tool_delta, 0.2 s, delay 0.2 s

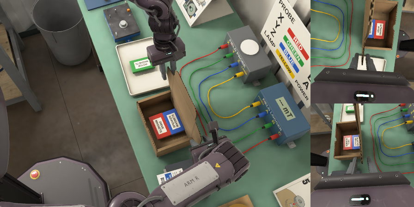R 142 1022 345, -22 79 57, 93 0 36, 30. L 53 1020 575, 11 95 -29, -93 0 -36, 21. Base. Camera 1142, 1 91 42, 100 -1 0

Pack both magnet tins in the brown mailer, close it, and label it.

R500500500500500500470 L500500500500500500479 B500500500
